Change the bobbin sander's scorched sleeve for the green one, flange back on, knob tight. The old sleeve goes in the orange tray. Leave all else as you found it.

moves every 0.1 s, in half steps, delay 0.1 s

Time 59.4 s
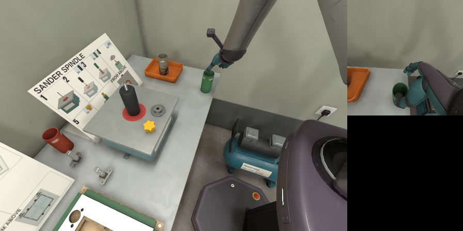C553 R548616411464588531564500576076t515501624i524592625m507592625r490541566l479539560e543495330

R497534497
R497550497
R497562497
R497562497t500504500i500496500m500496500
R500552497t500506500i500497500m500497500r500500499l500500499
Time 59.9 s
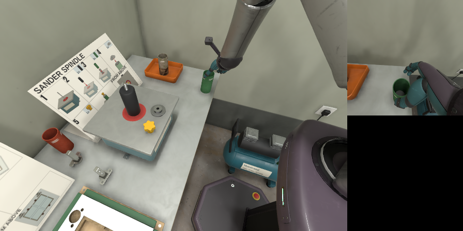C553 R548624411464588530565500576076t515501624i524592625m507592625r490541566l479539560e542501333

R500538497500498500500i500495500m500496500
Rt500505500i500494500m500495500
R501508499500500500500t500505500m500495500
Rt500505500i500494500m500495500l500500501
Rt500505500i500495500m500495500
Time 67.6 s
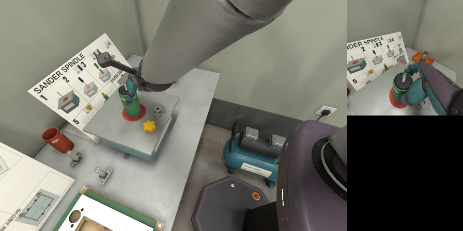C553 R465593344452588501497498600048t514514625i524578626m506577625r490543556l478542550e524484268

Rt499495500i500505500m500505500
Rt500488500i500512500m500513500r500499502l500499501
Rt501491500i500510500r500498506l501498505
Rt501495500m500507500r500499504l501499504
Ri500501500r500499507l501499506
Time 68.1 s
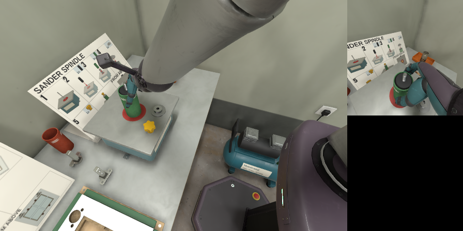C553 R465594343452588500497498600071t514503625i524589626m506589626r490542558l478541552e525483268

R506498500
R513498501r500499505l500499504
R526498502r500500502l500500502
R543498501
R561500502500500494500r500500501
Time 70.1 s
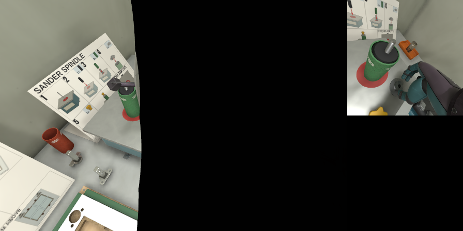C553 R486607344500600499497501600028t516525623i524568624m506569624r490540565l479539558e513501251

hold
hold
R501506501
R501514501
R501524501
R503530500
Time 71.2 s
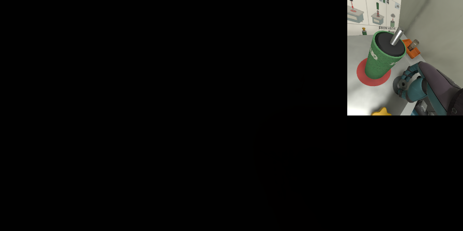C553 R486612344500600500497500600027t515525625i524567626m506568626r490540566l479539559e511504252

Rt500510497i499495498m500496498r500500499l500500499
Rt501517495i499492497m500493497r500500497l500500497
Rt502521494i498489497m500491497l501500497
Rr500500497
Rr500500497l501501498
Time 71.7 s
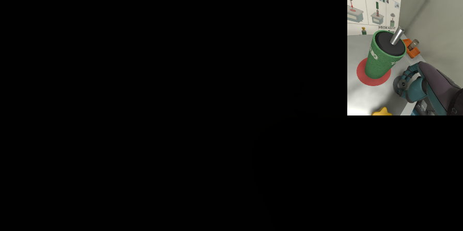C553 R486613344500600499497501600024t515527624i524566625m507567625r490540563l479539556e511504252

R503498503l501500498
R503492503r500500497l500500498
R501478501r500500497l500500498
R499456501
R493430499r500501497l500501498
R486404501
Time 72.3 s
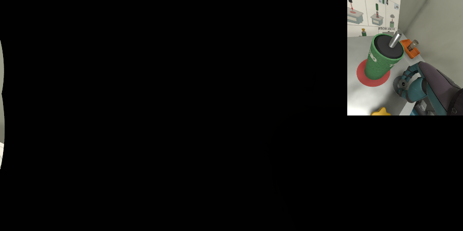C553 R486609344500600499497501600024t515527624i524566625m507567625r490540559l479540553e513502251

R477384501
R472372501m499491497r500501499l500501499
R465368500
R457372499
R449388499r499501499
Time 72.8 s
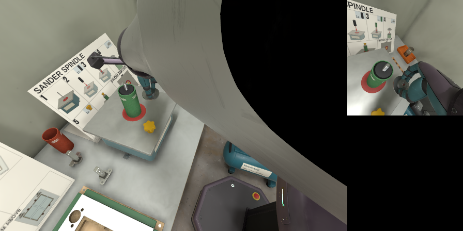C553 R481587344500600499497501600024t515527624i523566625m506566625r490541557l478541552e519494246

R438414500
R432450500
R433486499
R448510501e468536506
R467520500e473532503
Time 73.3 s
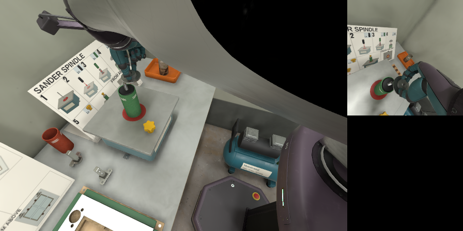C553 R467572344500600499497501600024t515527624i523566625m506566625r490542556l478542551e518495246

R486518501e483522501
Re493510502
R501504501
hold
hold
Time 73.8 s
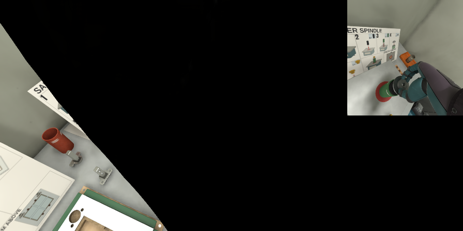C553 R464575344500600499497501600024t515527624i523566625m506566625r490542556l478542551e516498246

R503500500
R503502500
R501504499
R501508499
R501510499
R503512500
R501510501
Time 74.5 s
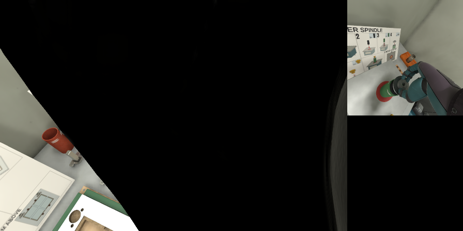C553 R463576343500600499497501600024t515527624i523566625m506566625r490542556l478542551e516499246

R503508503
hold
R503502500
hold
hold
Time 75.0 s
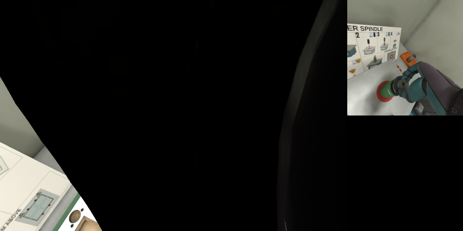C553 R463578343500600499497501600024t515527624i523566625m506566625r490542556l478542551e516499246

hold
hold
R504504501
R504510501
R504520501
R501528501
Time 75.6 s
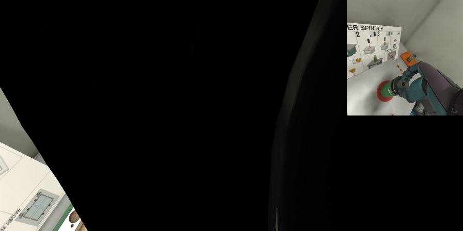C553 R463580343500600499497501600024t515527624i523566625m506566625r490542556l478542551e515500246

R501526501
R501522501
hold
Rt501515496i499492498m500494498
Rt500505499i500497499m500498499
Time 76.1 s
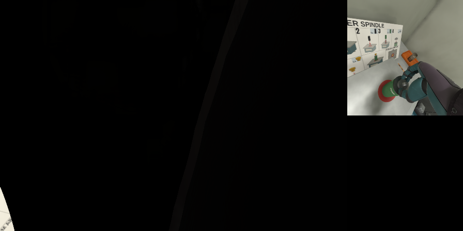C553 R463584343500600499497501600024t515527624i523566625m506566625r490542556l478542551e514502247

R503498500500498500500t500499500i500501500m500501500
Rt500497500i500503500m500503500
Rt500495500i500505500m500505500
Rt500492500i500508500m500509500r500500503l500499501
R504498501m500506500r500499504l501497503
Rt500496500i500504500r500498507l501498505
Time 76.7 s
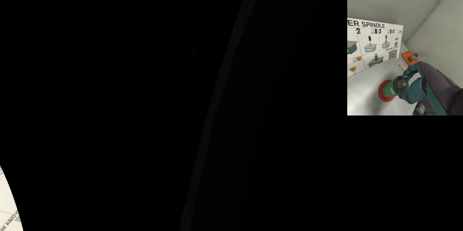C553 R463584343500600499496501600035t515522624i524572625m506572625r490542557l478542551e514502247

Ri500501500m501500500l500499503
R504494501r500500504l500500502
R503488500r500500502l500500502
R503474500500498500500t500496500i500504500m500504500r500500502
R504456498500494500500
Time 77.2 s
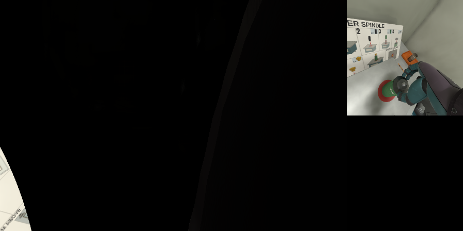C553 R463583343500600499496501600043t515518624i524576625m507575625r490541564l478539556e514501247

R511442491500484500500i500503500r500500501l501500502
R523436478500474500500r500500501
R539450460500464500500
R553478442500456500500l500500501
R557516435500452500500
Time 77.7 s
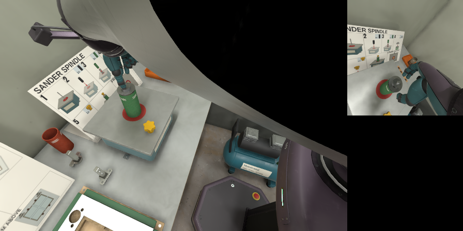C553 R467572339500600500481500598050t515514624i524579625m506579625r490540566l479539559e526488245

R555552437500450500500
R550582445500450500500
R545604451500448500500
R538612459500450500500
R531610466499454501500
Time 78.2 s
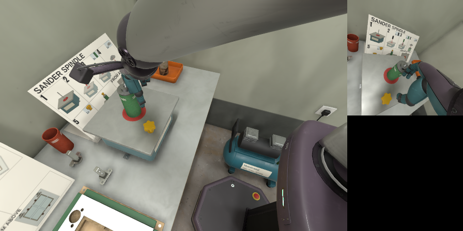C553 R477586327501600500448500585050t515514624i524579625m506579625r490540566l478539560e536477254

R524590473499462501500
R516566482499472501500
R509540490499480501500
R505524494
hold
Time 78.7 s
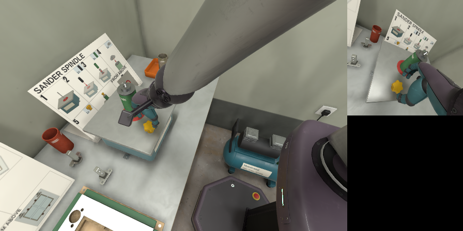C553 R481601323501600500430500571050t515514624i524579625m506579625r490540566l478539560e535475271

hold
hold
hold
R503506500
R503514500
R503526500500498500500
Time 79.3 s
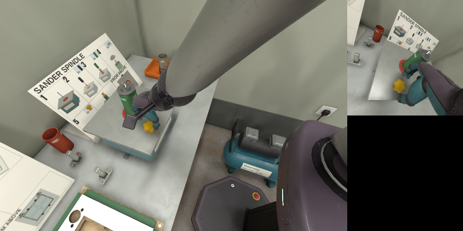C553 R481603322500600500428501570050t515514624i524579625m506579625r490540566l478539560e534475274

R503532500t500501500
R503530500t501508500i500496500m500497500r500500499l501500499
R503524500500498500500t500505500i500495500m500495500r501500500l501500500
Rt500505500i500495500
Rt500504500i500495500m500495500
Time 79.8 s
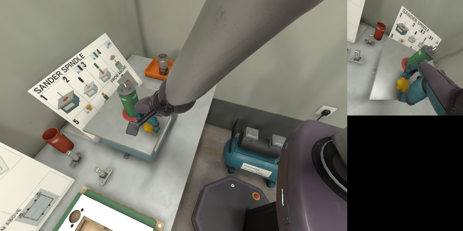C553 R481609322501600500428501569041t515519624i524575625m506576625r490540566l479539559e530479277

Ri500495500m500495500
Rt500504500i500495500m500495500r499500500
Rt500499500i500499500m500495500
Rt501512498i499495499m500496499r499500499
Rt503530490i498486496m499488495r500500497l500500498
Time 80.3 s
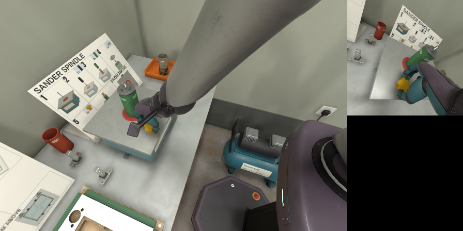C553 R481609322501600500427501569035t515521625i524571626m506571625r490540566l479539560e530479277

Rt505545480i498479493m499481491
R501496501t505544479i498477492m499479490r500500497l501500497
R501490501t505544479i497475491m499477490r500500497l501500497
R500474503500496503500
R496454507499490501500r500500497l500500498
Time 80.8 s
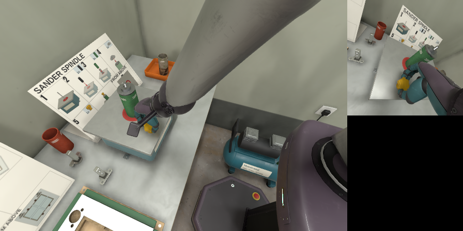C553 R481609322501600500427501569030t516525624i524570625m506570625r490540562l479539556e530479277

R492432515499482501500t504544479r500500497l500500498
R487410520500472500500
R483396528500462500500r500501497l500501498
R480386531500458500500
R479384535500454500500e614468580
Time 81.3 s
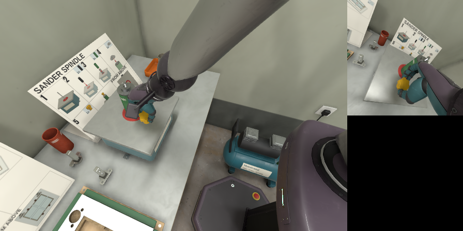C553 R478593325501600499417501555030t516525624i522571625m504570625r490540558l479540553e548469287

R475384539500454500500t503544479r500501499l500501499
R468396544499452501500
R459418554499452501500
R455444561499454501500r499501499l500501499
R453470566499460501500
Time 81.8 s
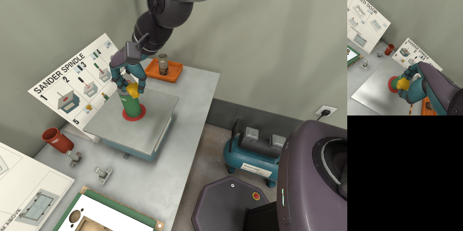C553 R471573334501600500403501525030t515525624i522570625m504570625r490541557l478541552e563468303

R460488556499470501500
R472500539499480501500
R484504523500488503500
hold
hold
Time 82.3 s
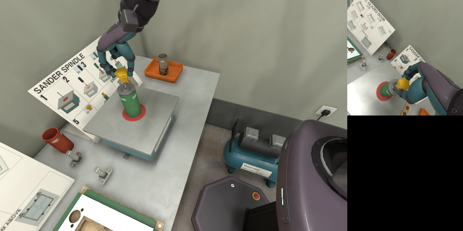C553 R464571344501600500400501507030t515525624i522570625m504570625r490542556l478542551e561474314

hold
Rt503543479r500501500
hold
hold
hold
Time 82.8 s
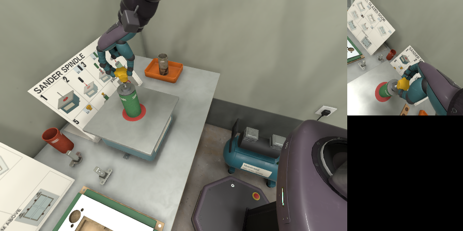C553 R464571344500600500400500507030t514525624i522570625m504570625r490543556l478542551e561474315

R501498499
R500498497
hold
hold
hold
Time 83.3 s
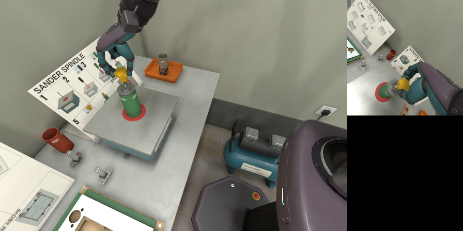C553 R464571344500600500400500507030t513525624i522570625m504570625r490543556l478542551e561474315

R503500497
R503502497
R503506494
R503508494
R503512494
R501514496
R503516497
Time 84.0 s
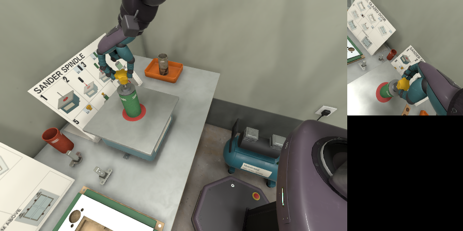C553 R464573343500600500400500507030t513525624i522570625m504570625r490543556l478542551e561475315

R501514499
R503512500
R501508499
hold
R503502497
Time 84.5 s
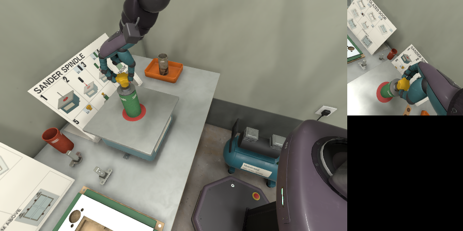C553 R464575343500600500400500507030t513524624i522570625m504570625r490543556l478542551e560476316

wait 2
R503502497499508499500
R503502497499518499500
R503502497500532500500
R503502497501542499500
R501502499501548499500
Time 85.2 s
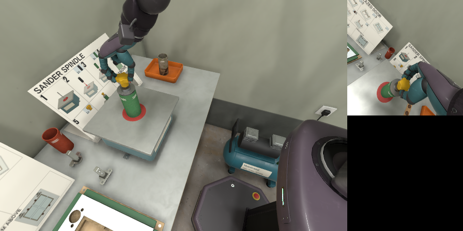C553 R463576343500600500402500518030t511524624i522569625m504570625r490543556l478542551e558474313

R501502499501550499500
R503502500500554500500
R504502501500558500500
R506502500500568500500t509544480i498477492
R506502500500576500500e427510379
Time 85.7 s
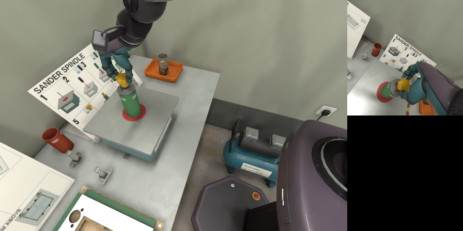C553 R463576343500600499415500552030t510524624i522569625m504571625r490543556l478542551e549471296

R506502500501580499500
R506502500501576499500e432530394
R506502503501564499500t506530490i499484496m501484495
R505500507501542499500t501507498i500496499m500496499
R503500511t499499500i500501500m500501500
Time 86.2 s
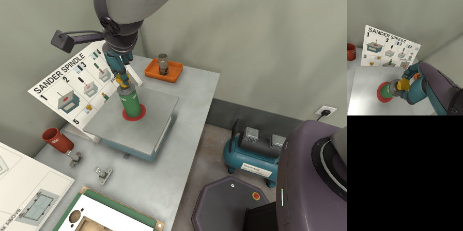C553 R463576343500600499450500587031t512524624i523570625m505571625r490543556l478542551e536474274

R501500517t499497500i499503500m499503500
R497500521499504499500t500493500i499507500m500507500r500500501l500500501
R488502525490502496500t502489499i500512500m501511500r500499502l501498503
R481504523483500492500t503491499i501507500m502506500r500498506l501497504
R475506521477498490500t504495500r500499504l500499503
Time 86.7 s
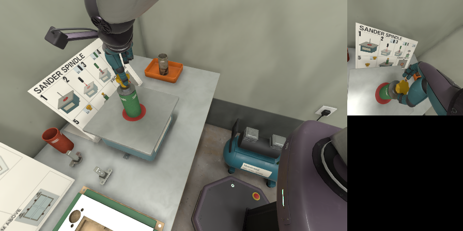C553 R461576346502600496456505590057t512508623i522580625m505581625r490541559l478540553e532477276

R474506517477498490500t505501501i501500500l500499502
R475506518478498491500t505505501r500500502l500500502
R480504522483498492500t504509501
R487502529t502512500r500500502l501500502
R497500533t500515500r500500502
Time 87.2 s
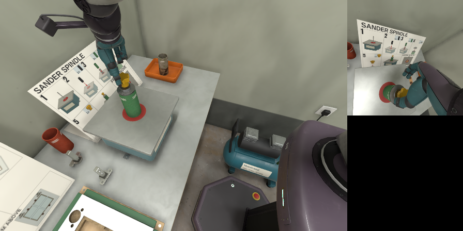C553 R457578348509598482456520587063t519502624i523580625m506580625r490541562l478539556e529480285

R509498532t497517500r500500502l501500502
R518498530500498500500t493517500r500500502
R528500526t491514499l500500502
R533502520500496500500t487508499r500499501
R539502508t487500500r500499501
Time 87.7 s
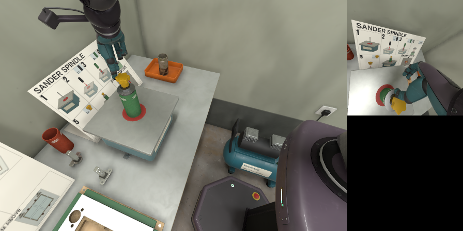C553 R458577354509598481455521587039t524526623i523580625m506580625r490541565l479539559e529482289

R537504496500496500500t485493501
R529502483500496500500t488488501
R522502476500496500500t492485501
R513502471t497484501
R504500469t502486501
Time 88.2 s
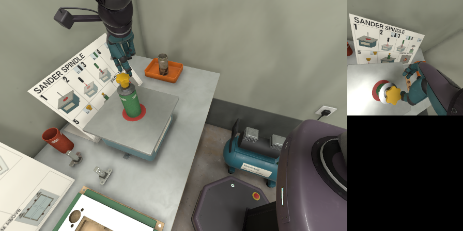C553 R463578353510598481454521586046t506519623i523580625m506580625r490540566l478539560e532479289

R496500469500498500500t505488501
R490498472t508491501
R491498481500498500500t510494501
Rt511499501
Rt510502501
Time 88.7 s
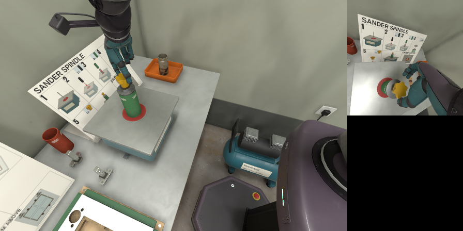C553 R462578348510598481452521585060t510505624i523580625m506580625r490540566l478539560e533478287

Rt509505501
Rt507507500
Rt506509500
Rt505510500
Rt504511500
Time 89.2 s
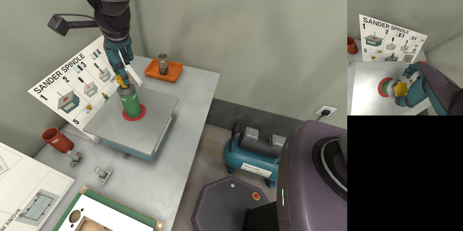C553 R462578348511598481452522585059t517506624i523580625m506580625r490540566l478539560e532478286

Rt503512500
R492498500t502513500
R483498498501500501500t502514499
R475498501t502515499
R472498507501498501500t502516499
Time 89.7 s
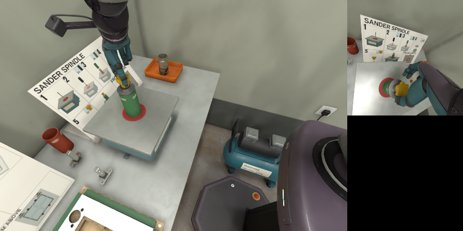C553 R460578347511598481452522585057t517508624i523580625m506580625r490540566l478539560e531479286

R475498515t501517499
R481498523t499517499
R491498530500498500500t496516499
R500498533t494513499
R511498532t491508499
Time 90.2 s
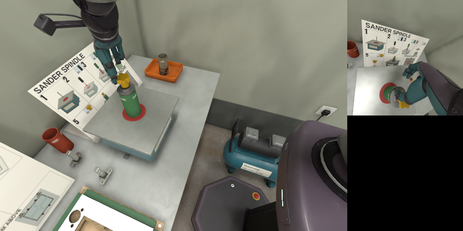C553 R455578349511598481451521585045t523520624i523580625m506580625r490540566l478539560e529481288

R520500529500498500500t489502499
R526500521t489496500
R529500513500496500500t490491501
R533500503t492487501
R532500494t494484501
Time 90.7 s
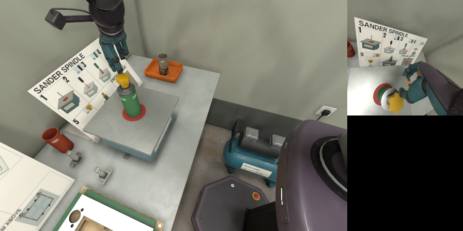C553 R459578355511598482450522584038t512527623i523580625m506580625r490540566l478539560e530481291

R528502485t497483501
R522502476500498500500t500483501
R511500470501496501500t504485501
R503500467t506488500
R496498469t508491500
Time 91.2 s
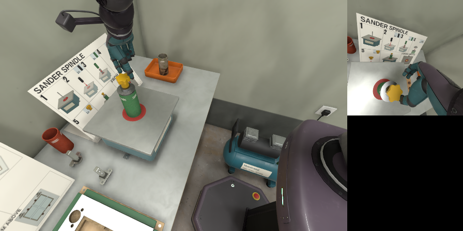C553 R463578351511598482448521583056t507509624i523580625m506580625r490540566l478539560e533478289

R487498472500498500500t509496500
R479498478t509500501
R475498486t509503501
R473498494t508506501
R473498503500498500500t506509501
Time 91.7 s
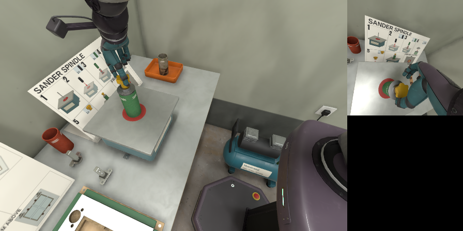C553 R460578347512598482448521582062t516503624i523580625m506580625r490540566l478539560e532479287

R476498511t504511501
R482498519t502512500
R491498527500498503500t499513500
R499498531t496514500
R510498531t494513500
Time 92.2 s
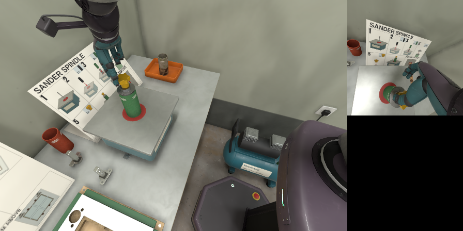C553 R455578349511598482446521582055t525510625i523580625m506580625r490540566l478539560e529481290

R518500530500498500500t492511500
R529502524t490507499
R536502517501496499500t487501499
R537502504t485495500
R536504493t485489501
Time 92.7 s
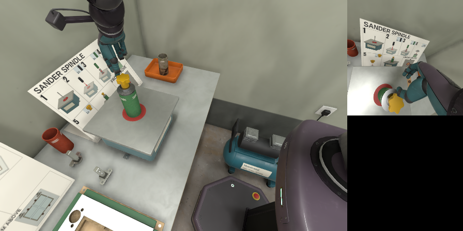C553 R458578354511598482446521581036t520529623i523580625m506580625r490540566l478539560e530481292

R529504483500496500500t489485501
R520502475t494483501
R511500470t500484501
R503500467500498500500t504487501
R494500471t507490501
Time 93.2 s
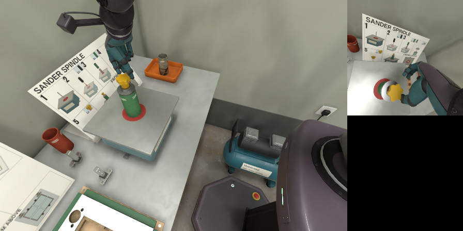C553 R463579351512598482444521580051t504514623i523580625m506580625r490540566l478539560e534478291

R486498474500498500500t509494501
R479498478t510497500
R475498486501498501500t510501500
R471498496501498501500t510505500
R473498505t508508501
